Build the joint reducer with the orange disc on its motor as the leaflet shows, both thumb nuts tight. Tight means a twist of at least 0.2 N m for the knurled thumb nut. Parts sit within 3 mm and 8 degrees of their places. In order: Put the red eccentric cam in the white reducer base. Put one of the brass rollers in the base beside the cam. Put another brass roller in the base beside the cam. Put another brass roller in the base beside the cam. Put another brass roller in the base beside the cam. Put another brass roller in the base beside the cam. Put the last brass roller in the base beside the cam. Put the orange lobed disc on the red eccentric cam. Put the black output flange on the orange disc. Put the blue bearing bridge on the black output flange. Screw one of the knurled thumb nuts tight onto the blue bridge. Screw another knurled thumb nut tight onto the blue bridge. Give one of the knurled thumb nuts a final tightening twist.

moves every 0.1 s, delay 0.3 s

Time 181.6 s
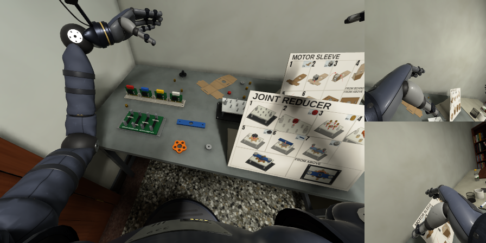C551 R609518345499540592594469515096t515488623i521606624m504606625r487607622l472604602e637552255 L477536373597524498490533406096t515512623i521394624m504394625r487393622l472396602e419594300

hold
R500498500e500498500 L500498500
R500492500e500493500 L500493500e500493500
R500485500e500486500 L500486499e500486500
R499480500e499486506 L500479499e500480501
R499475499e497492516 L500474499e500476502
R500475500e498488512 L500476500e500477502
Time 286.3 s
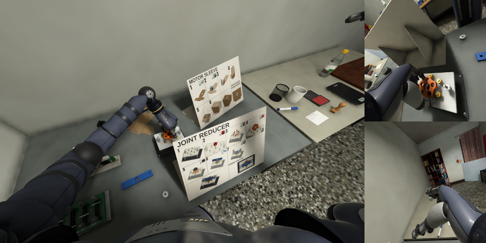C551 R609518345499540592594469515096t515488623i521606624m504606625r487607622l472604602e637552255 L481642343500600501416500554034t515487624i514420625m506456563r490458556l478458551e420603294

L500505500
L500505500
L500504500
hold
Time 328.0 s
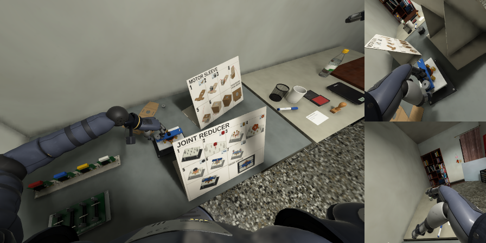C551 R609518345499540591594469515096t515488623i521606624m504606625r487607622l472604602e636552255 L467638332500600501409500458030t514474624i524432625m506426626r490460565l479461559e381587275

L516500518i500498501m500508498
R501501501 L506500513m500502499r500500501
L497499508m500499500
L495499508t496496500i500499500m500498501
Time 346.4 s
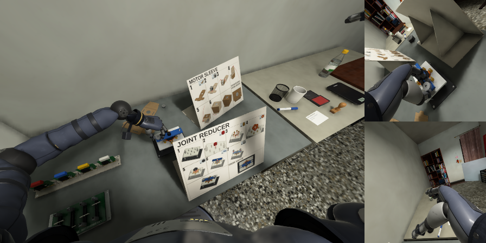C551 R609518345499540592594469515096t515488623i521606624m504606625r487607622l472604602e637552255 L468639336500600500401500483017t517468624i524436626m506436624r490459558l479460552e385587281

L500500499500511500500t499468485r500498499
L500500499500511501500l500499500
L500500499500511501500
L500500498500511500500
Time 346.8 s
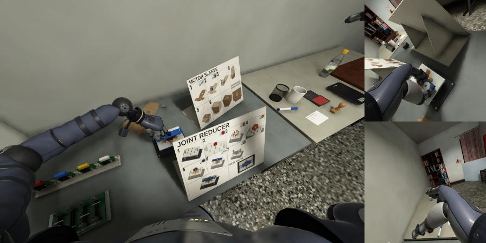C551 R609518345499540592594469515096t515488623i521606624m504606625r487607622l472604602e637552255 L468639336500600500400500499016t519468624i523436626m506437624r490458556l478459551e388587283

L500500498500512500500t497468485
L500500498500512500500
L499500497500511500500
L499500497500511501500
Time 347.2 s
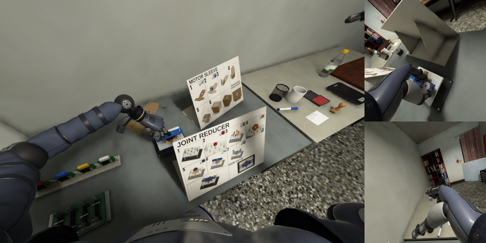C551 R609518345499540591594469515096t515488623i521606624m504606625r487607622l472604602e637552254 L468638336500600501401500516016t519468624i523436626m506437624r490457556l478458551e390587286

L499500497499512501500t496468485m500511495
L498500497499512500500
L498500497500511500500
L498500497500511501500
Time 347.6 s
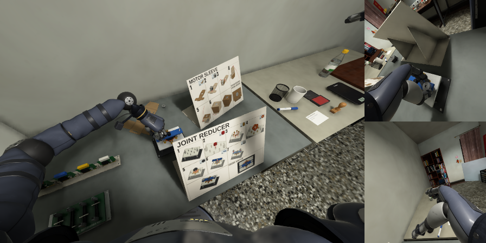C551 R609518345499540591594469515096t515488623i521606624m504606625r487607622l472604602e637552254 L468638336500600501405500532016t518468624i522436626m506437624r490457556l478458551e393587288

L498500497500512501500
L498500497500512501500t498469485
L497500497500512501500
L497500497500512500500
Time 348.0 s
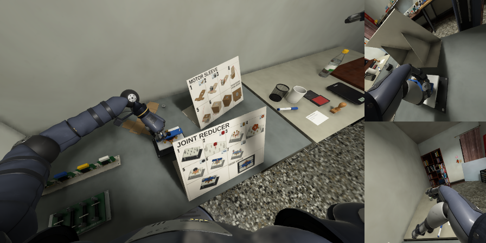C551 R609518345499540591594469515096t515488623i521606624m504606625r487607622l472604602e637552254 L467638335500600501412500547016t515467623i522436626m505436624r490457556l478458551e396587291

L497500497499511500500
L497500497499511501500
L497500497500507501500e503495505
hold
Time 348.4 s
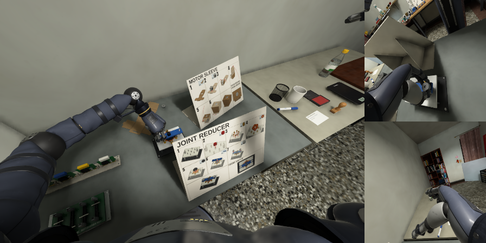C551 R609518345499540591594469515096t515488623i521606624m504606625r487607622l472604602e637552254 L467638335501600501421500562016t515467623i522437625m505435624r490457556l478458551e399587293

Li499513495m500517493
hold
L502499501t503477491i500505498m500515495
L505499502t501492498i499500500m500505499
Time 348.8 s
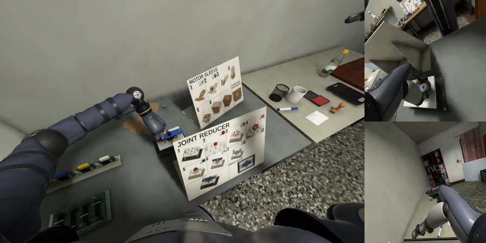C551 R609518345499540592594469515096t515488623i521606624m504606625r487607622l472604602e637552255 L467639335500600500426500568013t510466623i522444623m506433625r490457556l478458551e401585296

L508499502t500501500i500498500m500499500
L508499502t499502500i500497500m500498500
Lt499502499i499495500m500496500
Lt499503499i499494501m500495500
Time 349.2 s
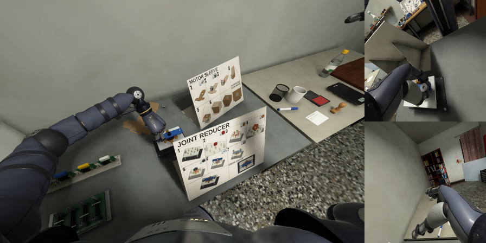C551 R609518345499540592594469515096t515488623i521606624m504606625r487607622l472604602e637552255 L467639335500600500426500568013t511468623i523445623m506433625r490457556l478458551e401585296

Lt502506500i499489501m500495500r500502504l501502503
Lt503505501i500488502m500499500l500501503
Lt505505501i501489501m500502500r500502507l500501504
Lt503502501i501496501r500500504l500501502
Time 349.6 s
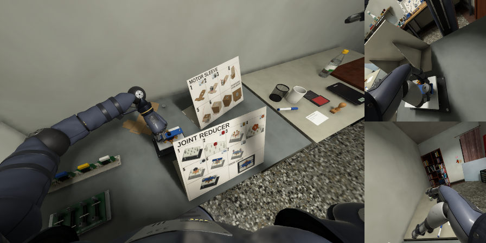C551 R609518345499540592594469515096t515488623i521606624m504606625r487607622l472604602e637552255 L468638335500600500427500568026t510474623i522438624m506428625r490457556l478458551e401585296

L499500500t502500500i501501500r500500502l501502504
R500500500 Lt500499500r500500502
Lt500499500r500500502l501501504
L499500500500496500500l500500502
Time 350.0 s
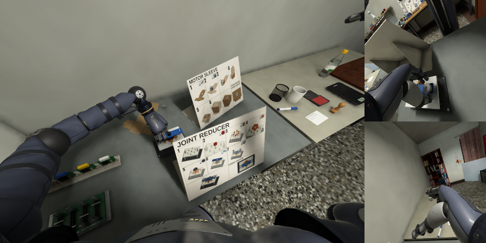C551 R609518345499540592594469515096t515488623i521606624m504606625r487607622l472604602e637552255 L469638335500600500426500568035t515479624i523428625m506429625r490459562l478460555e402585297

L500500500500489500500r500500502
L500500500500485500500
L500500500500484500500
L499500500500483500500r500501501
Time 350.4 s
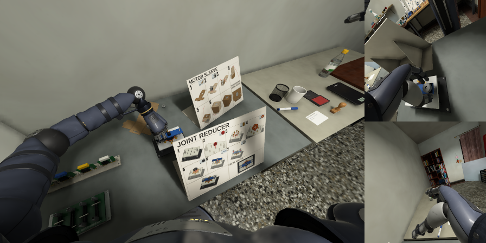C551 R609518345499540591594469515096t515488623i521606624m504606625r487607622l472604602e637552255 L468638335500600500423500564033t515478624i524429625m506429625r490459564l479461559e401585296

R501500500 L500500500500483500500
L499500500500483500500
L499500500500483500500
L500500500500483500500
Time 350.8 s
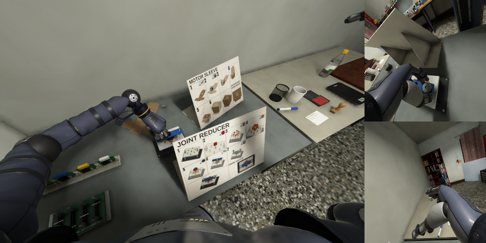C551 R609518345499540592594469515096t515488623i521606624m504606625r487607622l472604602e637552255 L468639336500600500409500542033t515478624i524429625m506429625r490460566l478461559e396587292

L500499501500483499500
L500500500500484499500e489497491
Re500502502 L499500500500484500500
L499499500500483500500
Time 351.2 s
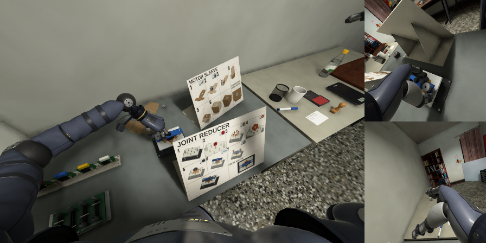C551 R609518345499540592594469515096t515488623i521606624m504606625r487607622l472604602e637552254 L468638336500600500402500517033t515478624i524429625m506429625r490460566l478461559e392587287

L499500500500483500500
L500500500501483500500
L500500500500483500500
L499500500500483500500
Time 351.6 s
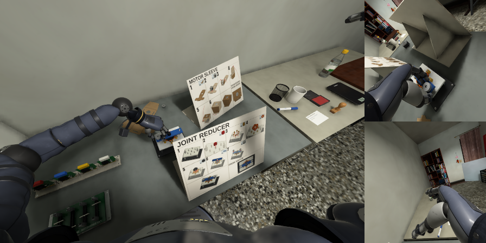C551 R609518345499540592594469515096t515488623i521606624m504606625r487607622l472604602e637552255 L468638336500600499400500492033t515478624i524429625m506429625r490460566l478461559e387586283

L499500500500483500500
L500500500500488500500
L500500500500494500500
hold
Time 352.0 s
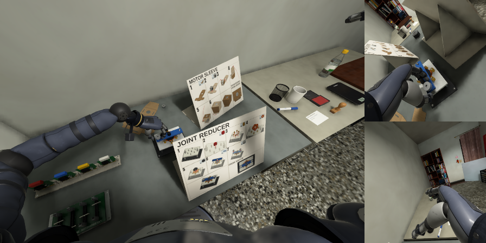C551 R609518345499540592594469515096t515488623i521606624m504606625r487607622l472604602e637552255 L468638336500600500406500466033t515478624i524429625m506429625r490460566l478461559e384587280

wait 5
L499501500
hold
hold
hold
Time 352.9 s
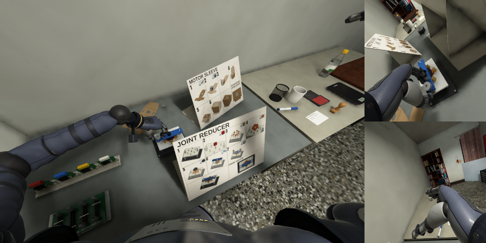C551 R609518345499540592594469515096t515488623i521606624m504606625r487607622l472604602e637552255 L468638336500600500409500458033t515478624i524429625m506429625r490460566l478461559e383587278

Lt500492500i500508500m501508500
Lt500488500i500512500m501512500
Lt500491500i500508500m500508500
L500500499t501494498i499502498m500501498r500500499
Lt502482493i498508496m499506495r500500497l501499498
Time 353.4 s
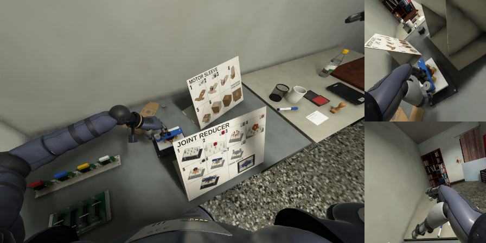C551 R609518345499540592594469515096t515488623i521606624m504606625r487607622l472604602e637552255 L468638336500600500409500458022t515472624i524434626m507435626r490460566l478461559e383587278

Lt504469486i497514494m499512493
L500499500500503500500t504470486i498517494m499514493r500500497l501499497
L500499500500507500500t504469486i497520494m499517493r500500497
L500499500500510500500i498520493r500500497l500500498
